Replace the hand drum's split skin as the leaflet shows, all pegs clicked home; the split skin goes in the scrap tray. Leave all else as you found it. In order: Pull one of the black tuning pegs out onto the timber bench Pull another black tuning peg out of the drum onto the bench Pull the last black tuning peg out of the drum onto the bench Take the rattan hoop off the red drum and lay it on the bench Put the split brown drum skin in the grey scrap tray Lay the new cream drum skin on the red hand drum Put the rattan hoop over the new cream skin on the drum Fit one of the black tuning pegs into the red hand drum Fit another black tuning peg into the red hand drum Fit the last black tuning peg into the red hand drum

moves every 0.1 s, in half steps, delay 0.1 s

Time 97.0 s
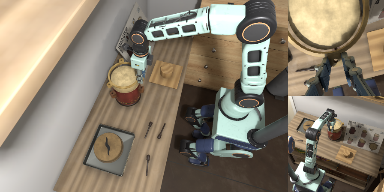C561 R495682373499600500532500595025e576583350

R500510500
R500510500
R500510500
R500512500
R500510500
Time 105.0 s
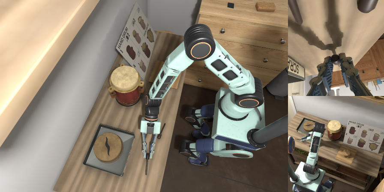C561 R501726291490565424599511496017e550601355

R471428548517468546500
R470432552518466545500
R465434556518466545500
R466438559519466543500
R465438561521464544500
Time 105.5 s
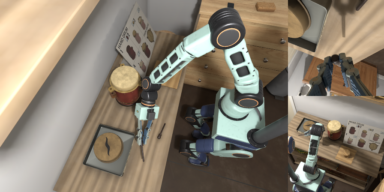C561 R493707305483571431582549530017e564590354

R464440558522464542500
R463440560522464542500
R462442564522464540500
R462444564522464540500
R462446564523464538500
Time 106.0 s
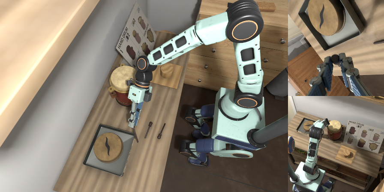C561 R484691322476576440542564564017e572586355

R463444564525464539500
R463444566526462538500
R461448565527462536500
R460452567527462536500
R460450567529462537500
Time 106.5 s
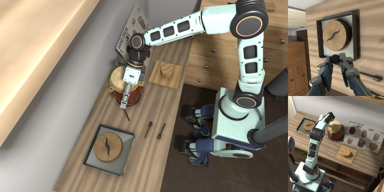C561 R474677339469579447498555584017e574585357

R459454569530462535500
R459456569530462533500
R458462571530462530500
R459470569530462530500
R463494560527468527500
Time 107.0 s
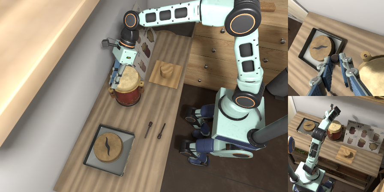C561 R463665358462582457452523585017e572588362

R472512547522474522500
R485512526513484513500
hold
hold
hold
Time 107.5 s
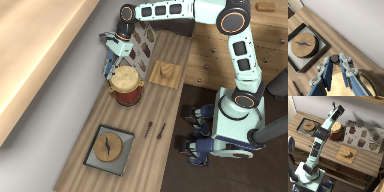C561 R457665368457582461434500575017e569590367

R500502500
R499506497
R497508496502500501500
R497510496
R498510495502500501500
